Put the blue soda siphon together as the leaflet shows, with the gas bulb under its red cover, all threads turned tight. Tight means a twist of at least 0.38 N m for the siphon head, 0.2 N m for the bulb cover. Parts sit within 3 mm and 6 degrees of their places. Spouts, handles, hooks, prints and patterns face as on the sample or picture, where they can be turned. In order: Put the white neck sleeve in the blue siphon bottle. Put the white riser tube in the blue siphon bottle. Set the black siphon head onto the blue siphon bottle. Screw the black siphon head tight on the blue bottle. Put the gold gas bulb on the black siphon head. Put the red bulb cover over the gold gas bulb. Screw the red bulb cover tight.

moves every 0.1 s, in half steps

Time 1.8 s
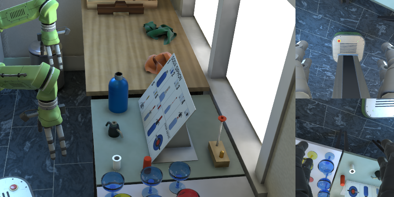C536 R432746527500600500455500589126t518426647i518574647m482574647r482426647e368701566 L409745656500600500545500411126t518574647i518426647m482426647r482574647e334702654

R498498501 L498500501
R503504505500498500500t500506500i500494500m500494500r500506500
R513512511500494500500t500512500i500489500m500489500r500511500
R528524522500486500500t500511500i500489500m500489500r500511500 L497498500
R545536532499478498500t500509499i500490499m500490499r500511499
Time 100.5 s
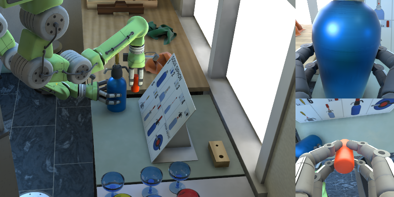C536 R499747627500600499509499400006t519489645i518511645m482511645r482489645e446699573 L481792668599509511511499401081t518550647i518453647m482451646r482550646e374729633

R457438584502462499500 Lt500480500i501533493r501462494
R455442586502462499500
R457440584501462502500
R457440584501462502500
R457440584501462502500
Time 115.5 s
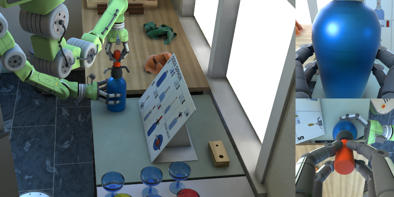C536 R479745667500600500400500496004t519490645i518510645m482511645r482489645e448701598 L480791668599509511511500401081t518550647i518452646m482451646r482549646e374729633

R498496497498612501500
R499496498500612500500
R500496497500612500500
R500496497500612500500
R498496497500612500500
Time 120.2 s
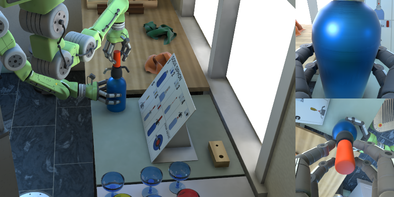C536 R479746667500600499423499436031t519477647i518523646m482523646r482477646e448694598 L480792668599509511511499401082t518550647i518452646m482451646r482549646e374729633

R499498498502388499500
R499498498500388500500
R498498497500388500500
R498498497500386500500
R499500498502388499500
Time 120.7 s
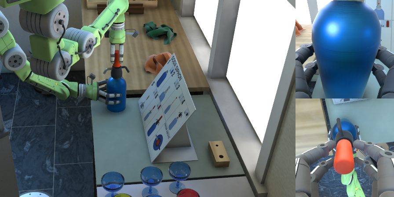C536 R479746667500600500514500401031t519477647i518523646m482523646r482477646e447690597 L480792668599508511511499401082t518550647i518452646m482451646r482549646e374729633

R499498498502388499500
R499498498500388500500e500478500
R499498498500386500500
R499498498500386500500e501492502
R498500497500388500500
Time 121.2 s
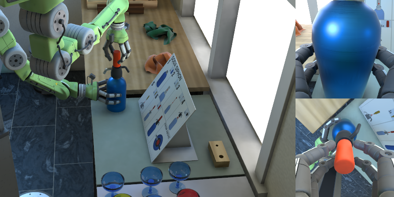C536 R479746667500600500592500460031t519477647i518523646m482523646r482477646e447686597 L480792668599508511511499401082t518550647i518452646m482451646r482549646e375728634

R498498497500398500500
R499498498500414500500e501500502
R500498497500442500500
R500500497500472500500
R499498498
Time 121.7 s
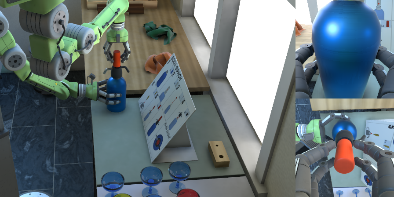C536 R479746667500600500599500514031t519477647i518523646m482523646r482477646e447686596 L480792668599509511511499401082t518550647i518452646m482451646r482549646e374729633

hold
hold
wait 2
R500502497
hold
hold
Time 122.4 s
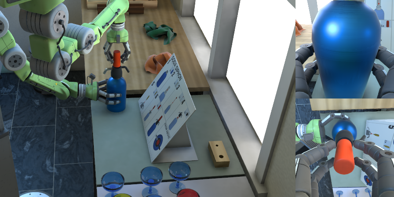C536 R479746667500600500599500514031t519477647i518523646m482523646r482477646e447686597 L480792668599509511511499401082t518550647i518452646m482451646r482549646e374729633

hold
Rt500505500i500495500m500495500r500505500
Rt500511500i500490500m500489500r500510500
Rt500503499i500497499m500496499r500503499
Rt500508497i500488496m500488496r500512496
Rt499500500i500497500m500497500r500503500
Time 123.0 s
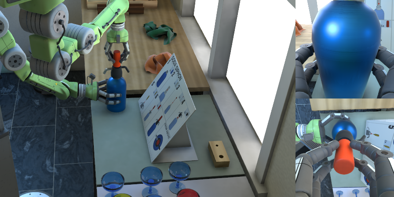C536 R479746667500600500599500514016t519484646i518516645m482515645r482484645e447686597 L480792668599509511511499401082t518550647i518452646m482451646r482549646e374729633

Rt500498501
Ri500505502m500500502r500501502
Rt500503499i500497499m500497499r500503499
Rt500511497i500487495m500488495r500512495
Rt500513495i500482493m500485493r500515493
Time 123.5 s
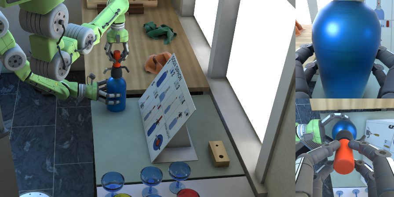C536 R479746667500600500599500514011t519486646i518513646m482509645r482489645e447686597 L480792668599509511511499401082t518550647i518452646m482451646r482549646e374729633

Rt500509497i500487495m500490496r500511496
Rt500509496i500486494m500489495r500512495
hold
Rt499510496i500485494m500488495r500513494
hold
R499496498500514500500
R498496497500540500500
R498498497502568499500
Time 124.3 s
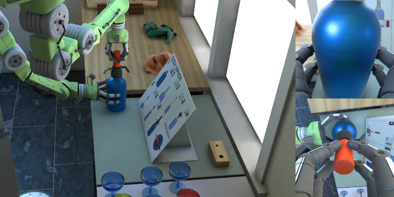C536 R479746667500600500600500501009t519487645i518512645m482508645r482490645e447686597 L480792668599508511511499401082t518550647i518452646m482451646r482549646e374729633

R499498498502592499500
R499498498500606500500t499511496i500484493m500487494r500514494
R499498498500610500500t499512495i500482492m500484493r500517493
R499498498500610500500t499514494i500480490m500482491r500519491
R499498498500612500500t499515493i500479489m500481490r500520490
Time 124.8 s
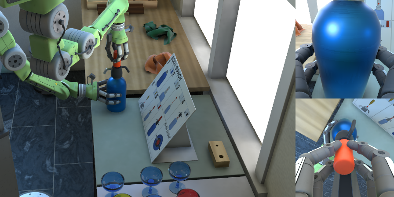C536 R479746667500600500562500421008t519488646i518511645m482508645r482490645e447691597 L480791668599509511511499401082t518550647i518452646m482451646r482550646e374729633

R499498498500610500500i500478489
R499498498500610500500
R499498498500610500500t499514494i500479490m500482491r500519491
R499498498500612500500
R500498497499602498500
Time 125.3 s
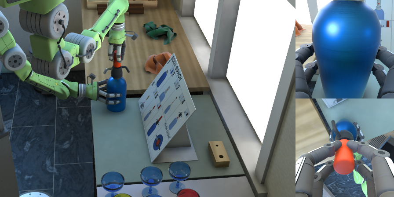C536 R479746667500600500477500403007t519488646i518511645m482508645r482490645e448696598 L480791668599509511511499401082t518550647i518452646m482451646r482549646e374729633

R500498497499584498500t499513494i500480491m500483492r500517492
R499498498500558500500i500481491m500484492
Rt499510496i500485494m500488495r500513495
R500498497500506500500t499507497i500488495m500491496r500509496
hold
Ri500489495m500491496r500508496
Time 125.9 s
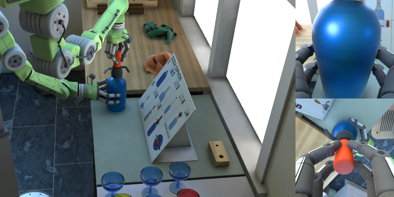C536 R479746667500600500430500428008t519487646i518512646m482508645r482490645e448698598 L480791668599509511511500401082t518550647i518452646m482451646r482549646e374729633

R499500498500524500500m500492497
R499500498500566500500r500509497
R499500498499598498500m500491496
R500500497499610498500i500488495r500510497
R500500497500588500500t500510496i500486494m500488495r500511496
